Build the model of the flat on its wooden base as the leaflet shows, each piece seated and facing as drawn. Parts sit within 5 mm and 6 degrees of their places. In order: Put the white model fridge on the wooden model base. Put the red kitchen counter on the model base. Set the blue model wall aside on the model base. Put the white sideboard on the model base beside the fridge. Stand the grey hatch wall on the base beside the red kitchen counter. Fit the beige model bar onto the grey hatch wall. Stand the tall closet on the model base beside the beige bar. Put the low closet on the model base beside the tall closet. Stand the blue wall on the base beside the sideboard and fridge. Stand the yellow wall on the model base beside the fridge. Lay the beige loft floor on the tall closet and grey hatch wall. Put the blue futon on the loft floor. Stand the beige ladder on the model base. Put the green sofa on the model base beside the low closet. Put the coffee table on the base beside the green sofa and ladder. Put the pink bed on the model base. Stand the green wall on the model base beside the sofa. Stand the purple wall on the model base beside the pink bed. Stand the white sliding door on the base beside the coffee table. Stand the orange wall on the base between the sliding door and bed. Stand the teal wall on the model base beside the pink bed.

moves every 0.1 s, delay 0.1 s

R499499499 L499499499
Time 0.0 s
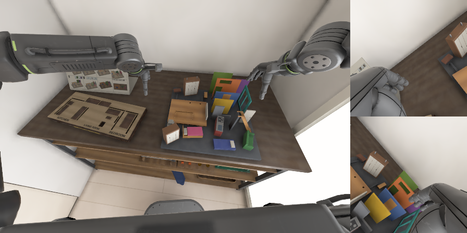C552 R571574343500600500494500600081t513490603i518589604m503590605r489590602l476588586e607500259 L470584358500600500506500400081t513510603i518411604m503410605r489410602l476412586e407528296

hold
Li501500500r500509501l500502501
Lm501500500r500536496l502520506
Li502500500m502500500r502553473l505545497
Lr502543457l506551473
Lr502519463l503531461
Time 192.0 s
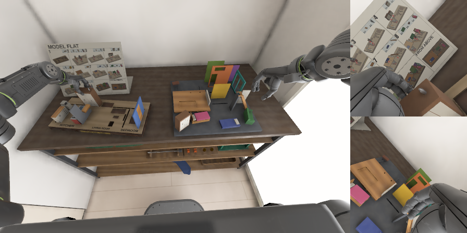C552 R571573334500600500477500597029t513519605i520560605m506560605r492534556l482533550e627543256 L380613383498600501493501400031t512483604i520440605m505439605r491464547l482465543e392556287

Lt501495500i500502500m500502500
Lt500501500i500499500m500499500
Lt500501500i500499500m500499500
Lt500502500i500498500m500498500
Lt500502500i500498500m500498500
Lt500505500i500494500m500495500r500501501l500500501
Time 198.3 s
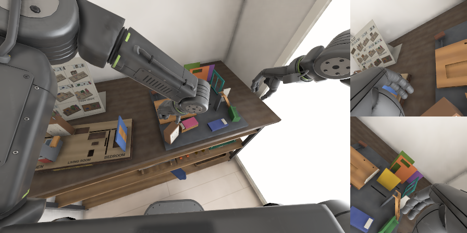C552 R571573334500600500477500597029t513519605i520560605m506560605r492534556l482533550e626543257 L495600328500600499581500442047t512491604i520431605m505431605r492466555l482467550e454512300

hold
L500511501
L501522503e503520510
L501530503501501500500e504528514
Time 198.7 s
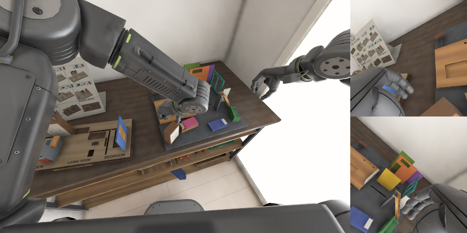C552 R571573334500600500477500597029t513519605i520560605m506560605r492534556l482533550e626543257 L495601328500600499581500442047t512491604i520431605m505431605r492466555l482467550e455512300

L500531502e503529513
L500523500
hold
L499505498
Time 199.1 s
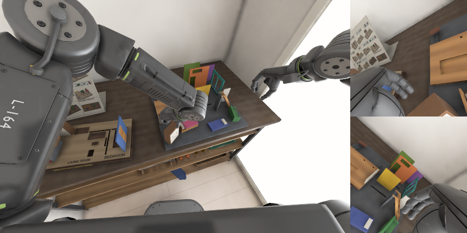C552 R571573334500600500477500597029t513519605i520560605m506560605r492534556l482533550e626543256 L495610329500600500581500441047t512491604i520431605m505431605r492466555l482467550e456520304

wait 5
L499500499
L498500499
hold
hold
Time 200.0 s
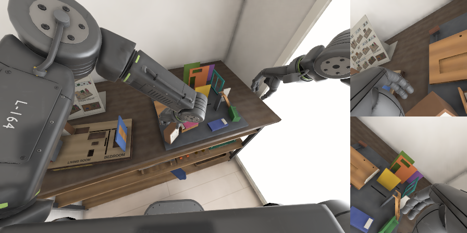C552 R571573334500600500477500597029t513519605i520560605m506560605r492534556l482533550e626543257 L495611329500600500581500441047t512491604i520431605m505431605r492466555l482467550e456521304

L499509499
L499517498e501518507
L499524498
L499524499
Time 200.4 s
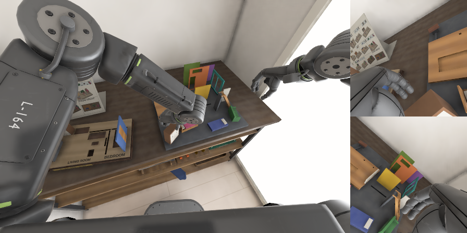C552 R571573334500600500477500597029t513519605i520560605m506560605r492534556l482533550e626543257 L495614329500600500581500441047t512491604i520431605m505431605r492466555l482467550e456523305

L499518499
hold
hold
Lt500497500i500503500m500503500
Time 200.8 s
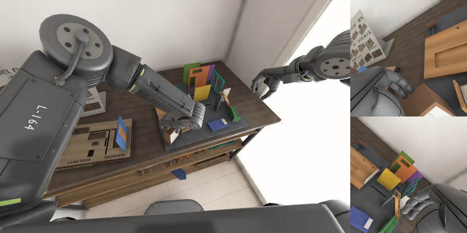C552 R571573334500600500477500597029t513519605i520560605m506560605r492534556l482533550e626543257 L495620329500600500581500441047t512491604i520431605m505431605r492466555l482467550e456528307

Lt500495500i500505500m500505500
L499500499t500495500i500505500m500505500
Lt500495500i500505500m500505500
Lt500496500i500506500m500505500
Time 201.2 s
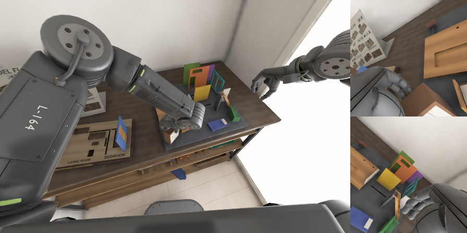C552 R571573334500600500477500597029t513519605i520560605m506560605r492534556l482533550e626543257 L495620329500600500581500441038t513486604i520436606m505436605r492466555l482467550e457528307

Lt500496500i500506500m500505500
Lt500501500i500501500m501503500
Lt500493499i499503499m500503499l500500499
Lt501486497i499506498m500505498r500500498l500500498
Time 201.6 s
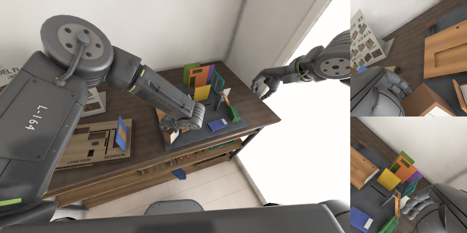C552 R571573334500600500477500597029t513519605i520560605m506560605r492534556l482533550e626543257 L495620329500600500581500441034t513486605i520439606m505439606r492466555l482467550e457528307

Lt502480496i499509498m500507497l501500498
Lr500500498l501500498
Li499510498m500509497r500500498l501499498
Lt501482496r500500498
Lr500500498l500500498
hold
Lr500500498l500500498
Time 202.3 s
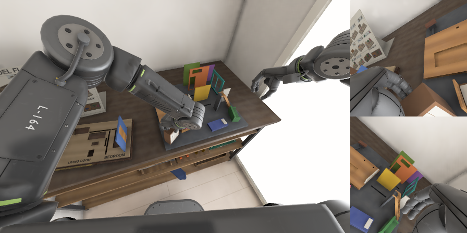C552 R571573334500600500477500597029t513519605i520560605m506560605r492534556l482533550e626543257 L495620329500600500581500441031t513483604i520440605m506440605r492466551l482467546e457528307

hold
L499498499r500500498l500499498
L499491499
L498482500
L490472504499503500500r500499499l500499499
L479466510499507500500e477470491
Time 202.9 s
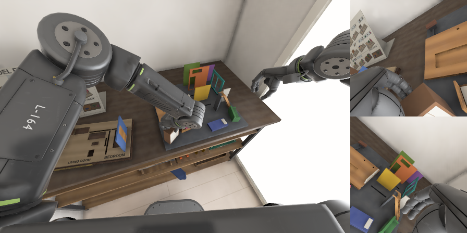C552 R571573334500600500477500597029t513519605i520560605m506560605r492534556l482533550e626543257 L495618329500600500581500441031t512483604i520440605m506440605r492466549l482466544e456527307

L465466519499511499500e467463487
L453469527498515499500e456465485
L445473532498517499500t502482495r500499499e446472484
L441474534498519500500
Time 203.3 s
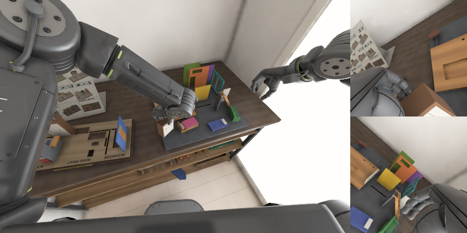C552 R571573334500600500477500597029t513519605i520560605m506560605r492534556l482533550e626543257 L486609334501600499575499434031t512483604i520440605m506440605r492465548l482465543e446517303

L440475534498519500500
L440475534498519500500e435496481
L440476534499519500500e429509480
L439475534499519500500e429519479
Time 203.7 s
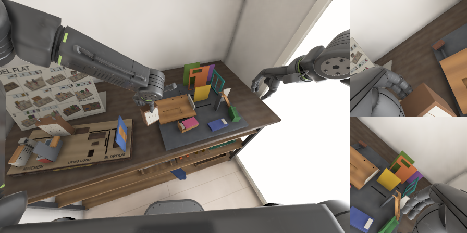C552 R571573334500600500477500597029t513519605i520560605m506560605r492534556l482533550e626543256 L469601344501600496560496420031t513483604i520440605m506440605r492465547l482465543e428512298

L439476534499519500500e432526478
L438476535499519500500e440528477
L438476534499519501500e450527478
L438476534499519501500
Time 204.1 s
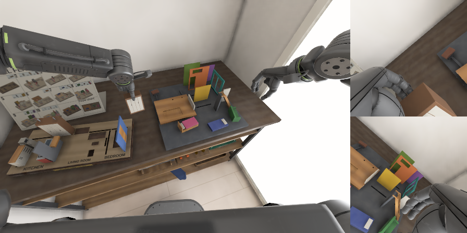C552 R571573334500600500477500597029t513519605i520560605m506560605r492534556l482533550e627543256 L451593355500600494542494410031t513483604i520440605m506440605r492465547l482465543e407518291

L438476534499519501500
L439476535499519501500
L439476535499520501500
L440476534499520501500
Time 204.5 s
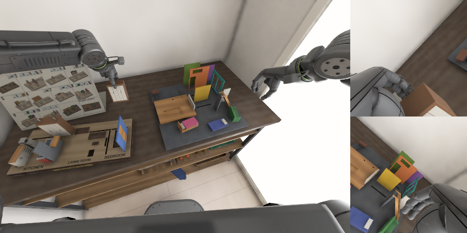C552 R571573334500600500477500597029t513519605i520560605m506560605r492534556l482533550e627543256 L432586367498600492523492403031t513483604i520440605m506440605r492465547l482465543e396524286

L441475534499519501500
L443476532499518501500
L450479528499516501500
L459483522500513501500
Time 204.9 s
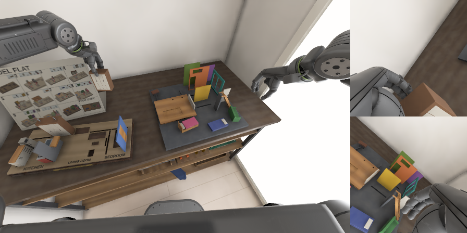C552 R571573334500600500477500597029t513519605i520560605m506560605r492534556l482533550e627543256 L414579377496599490503490401031t513483604i520440605m506440605r492465547l482465543e395529286

L474489514500509501500
hold
hold
hold
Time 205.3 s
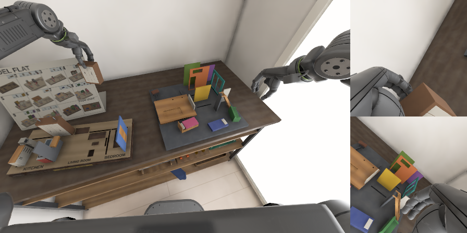C552 R571573334500600500477500597029t513519605i520560605m506560605r492534556l482533550e627543256 L404575383494599489492489401031t513483604i520440605m506440605r492465547l482465543e398532290

L500499499
hold
B499499501
B495495511
B486488527
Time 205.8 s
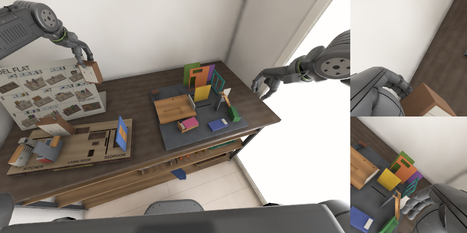C552 R571573334500600500477500597029t513519605i520560605m506560605r492534556l482533550e627543256 L403575384493599490491489401031t513483604i520440605m506440605r492465547l482465543e398532290

B477480545
B472475556
L502496495501500500500 B471473560
L502499499 B473475555
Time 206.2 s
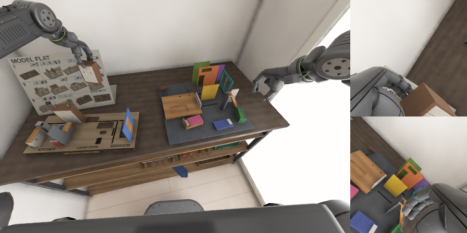C552 R572573333500600500477500597029t513519605i520560605m506560605r492534556l482533550e628543255 L403575383494599490491489401031t513483604i520440605m506440605r492465547l482465543e398532289

B478481543
B487489525
hold
hold
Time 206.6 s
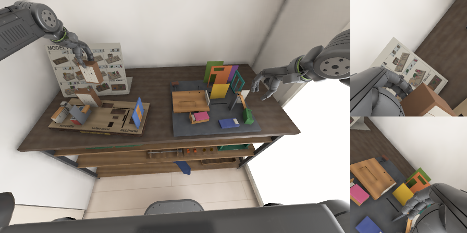C552 R571573335500600500477500597029t513519605i520560605m506560605r492534556l482533550e626543258 L403574384493599490491490401031t513483604i520440605m506440605r492465547l482465543e398532292

hold
hold
hold
Lt503482496i500509498m499509497r499499500
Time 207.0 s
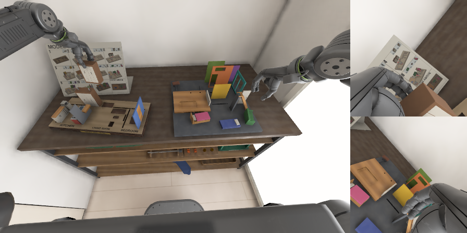C552 R571573334500600499477501597029t513519605i520560605m506560605r492534556l482533550e627543256 L403575384494599490491489401031t513483604i520440605m506440605r492465547l482465543e398532290

hold
hold
hold
hold
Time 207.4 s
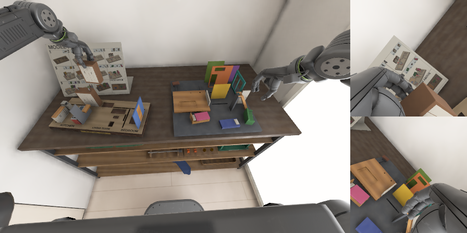C552 R571573334500600500477500597029t513519605i520560605m506560605r492534556l482533550e627543256 L403575384494599490491490401031t514483604i521440605m505440605r491464547l482465543e398532290

hold
L498509496
L496521495501499500500
L496533495
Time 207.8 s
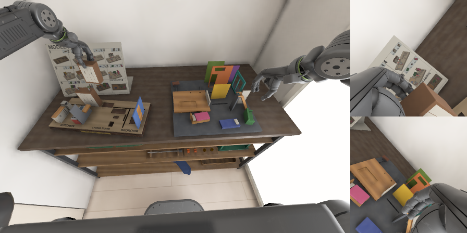C552 R571573334500600500477500597029t513519605i520560605m506560605r492534556l482533550e627543256 L403575384494599490491490401031t514484604i521440605m505440605r491464547l482465543e398532290

L497539496
L498542497
L500542498t500481496m499508498
L500543499e501517504
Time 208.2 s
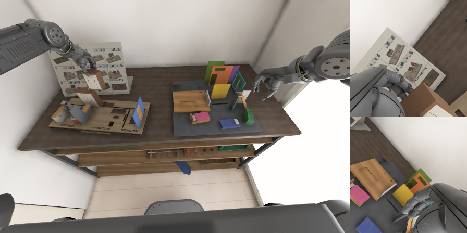C552 R571573334500600500477500597029t513519605i520560605m506560605r492534556l482533550e627543256 L402586383494599491492490401031t514484604i521440605m505440605r491464547l482465543e395537289

L500543499
L500543498
L500543498
L500541498
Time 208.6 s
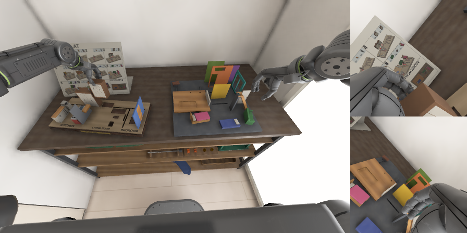C552 R571573334500600500477500597029t513519605i520560605m506560605r492534556l482533550e627543256 L402600383494599491492490401031t513483604i521440605m504440605r491464547l482465543e395542290

L500537498
L500525499
L500514499
hold
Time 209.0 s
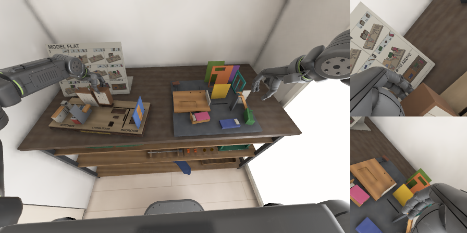C552 R571573334500600500477500597029t513519605i520560605m506560605r492534556l482533550e627543256 L402612383494599491492490401031t513483604i521440605m504440605r491464547l482465543e396548291

hold
hold
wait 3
L501498498
hold
